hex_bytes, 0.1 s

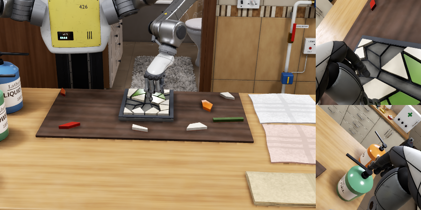R -524 411 1431, 0 100 0, 13 0 -99, 104, tips 9 -10 133, 25 112 135, 7 113 135, -11 113 131. L 2 673 1504, 8 99 10, 59 -13 80, 29, tips 13 -19 134, 16 -82 135, 7 -47 80, -11 -43 71. Base. Camera 733, 1 43 90, 100 -1 0

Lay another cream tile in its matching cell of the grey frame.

8057FC7FD8008008000008008008008008008008008008008008008007D37837B18048237CBBD47FC7E77FF80181A800800800800800800800800800800
